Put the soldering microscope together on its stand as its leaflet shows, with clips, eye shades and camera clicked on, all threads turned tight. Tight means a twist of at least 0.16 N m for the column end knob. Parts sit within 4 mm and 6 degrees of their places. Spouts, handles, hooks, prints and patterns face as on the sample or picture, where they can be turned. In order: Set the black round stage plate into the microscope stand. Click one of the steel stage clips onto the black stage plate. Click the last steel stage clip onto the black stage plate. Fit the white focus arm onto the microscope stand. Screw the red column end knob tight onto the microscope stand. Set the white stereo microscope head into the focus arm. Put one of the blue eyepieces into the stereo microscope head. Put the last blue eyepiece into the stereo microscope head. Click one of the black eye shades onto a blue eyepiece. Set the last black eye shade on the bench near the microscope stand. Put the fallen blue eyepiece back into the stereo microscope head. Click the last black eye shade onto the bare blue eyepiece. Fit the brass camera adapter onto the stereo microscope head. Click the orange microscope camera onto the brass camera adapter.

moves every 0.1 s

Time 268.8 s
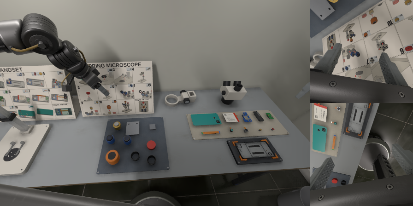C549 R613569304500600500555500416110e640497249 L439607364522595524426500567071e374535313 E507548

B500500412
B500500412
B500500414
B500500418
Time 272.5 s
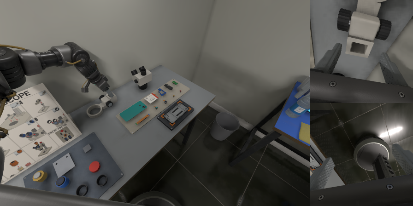C549 R613569305500600500555500416110e639497249 L429640394517597519425500566071e392552328 E507548

hold
hold
hold
L502508501500500499500
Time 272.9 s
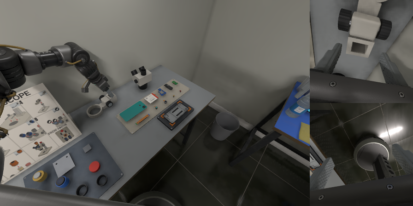C549 R613569305500600500555500416110e639497249 L429640394517597519425500566071e392552328 E507548

L504516501
L504522500
L503521500500501500500
L501518500
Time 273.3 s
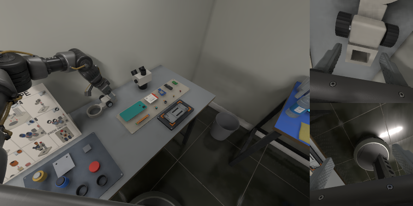C549 R613569305500600500555500416110e639497249 L431648394518597519425500567071e393557329 E507548

L500514500
L500508499
L500503500
hold
L500500500500500500460
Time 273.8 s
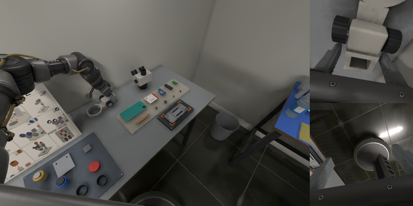C549 R613569305500600500555500416110e639497249 L431651394518597519426500567071e394559329 E507548

L500500500500500500460
L500500500500500500460
L500500500500500500460
L500500500500500500460
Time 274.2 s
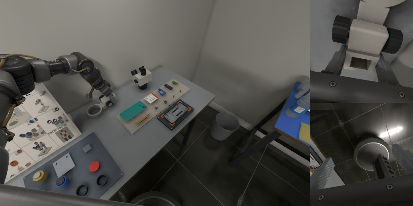C549 R613569305500600500555500416110e639497249 L431651394518597519426500567050e394559329 E507548

L500500500500500500490
L500500500500500500490
L500500500500500500490
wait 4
L500491500
L500480498
L503465494
L505455486e487471493
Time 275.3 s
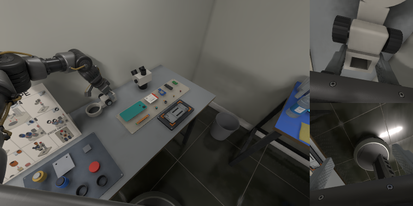C549 R613569305500600499555499416110e640497249 L431647393518596519426500567050e392556328 E507548

L509453478e486469491
L510456473
L510463474
L508468479
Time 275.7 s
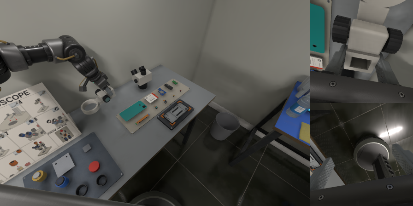C549 R613568305500600500555500416110e639497249 L434629385518596520425500567050e386546324 E507548

L507476484
L505481488
L503488493
hold
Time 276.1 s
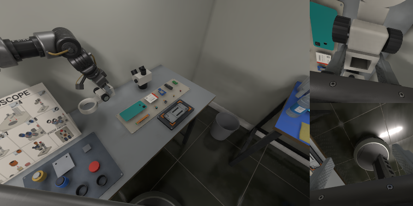C549 R613568305500600500555500416110e639497249 L436622380518596520426500567050e384542322 E507548

L500497499
hold
hold
hold
hold
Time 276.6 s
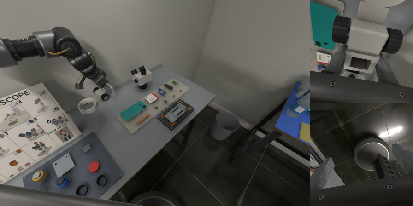C549 R613568305500600500555500416110e639497249 L436622380518596520426500567050e384542322 E507548

L501497498
hold
L501497499499500501500
hold
